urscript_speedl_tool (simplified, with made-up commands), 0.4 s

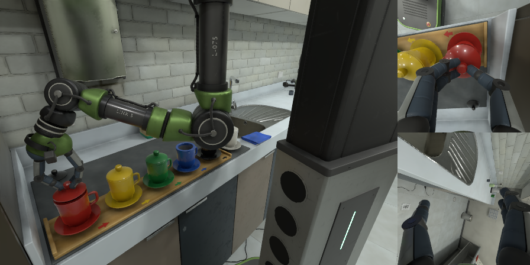R 509 229 1046, 17 52 83, 11 -85 51, 126, tips 0 -75 146, 12 74 147, -12 74 147. L -357 324 427, 4 100 1, -87 4 -50, 10, tips 0 13 144, 12 -15 146, -12 -13 146. Base. Camera 482, 0 39 92, 100 1 0

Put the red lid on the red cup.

right: speedl(in_tool([0.000, 0.000, 0.000, 0.00, 0.00, 0.00]), a=5)
right: rq_move(0)
right: set_thumb([0.000, 0.000, 0.000])
right: set_index([0.000, 0.000, 0.000])
right: set_middle([0.000, 0.000, 0.000])
left: speedl(in_tool([0.000, 0.002, 0.014, 0.00, 0.00, 0.00]), a=5)
left: rq_move(228)
left: set_thumb([0.000, 0.032, 0.011])
left: set_index([0.000, -0.028, 0.008])
left: set_middle([0.000, -0.024, 0.007])
set_base([0.000, 0.000, 0.000])
